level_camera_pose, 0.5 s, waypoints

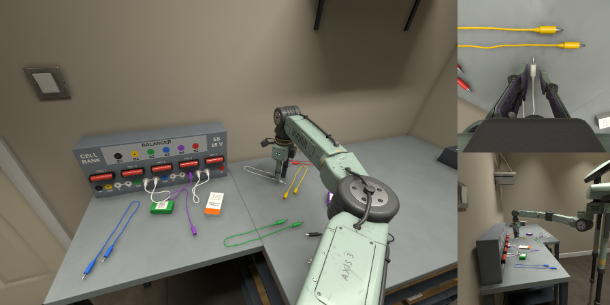R 203 481 604, 3 100 -2, -54 0 -84, 22. Base. Camera 518, 0 53 85, 100 0 0
R551620401503600498446500416022 B500500500

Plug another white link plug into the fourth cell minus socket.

R549625402503600498445500417000
